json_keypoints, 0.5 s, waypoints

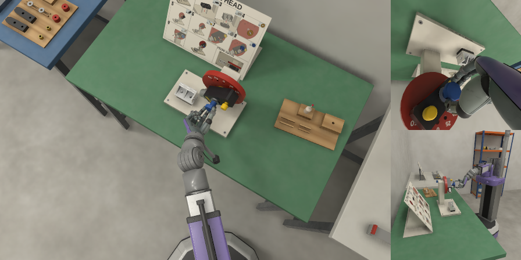R 745 130 213, 91 -42 0, 23 50 -84, 37, tips 13 20 122, 24 71 123, 6 72 122, -8 29 65, -17 31 56. Base. Camera 391 129 1201, 27 4 -96, 11 -99 -1
{"arm": {"points": [636.6, 180.9, 213.7, 738.8, 115.8, 237.1, 751.8, 144.2, 189.2], "thumb": [13.4, 19.5, 122.1], "index": [23.6, 71.5, 123.0], "middle": [5.9, 71.9, 122.5], "ring": [-8.2, 28.5, 64.8], "little": [-17.1, 31.4, 56.5]}, "base": [0.0, 0.0, 0.000]}

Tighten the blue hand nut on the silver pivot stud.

{"arm": {"points": [636.5, 178.8, 213.2, 749.4, 137.1, 247.4, 741.8, 120.5, 179.2], "thumb": [14.1, 14.2, 121.6], "index": [23.6, 79.5, 123.0], "middle": [5.8, 78.8, 122.5], "ring": [-8.5, 29.5, 70.9], "little": [-17.1, 30.9, 63.0]}, "base": [0.0, -0.8, 0.000]}
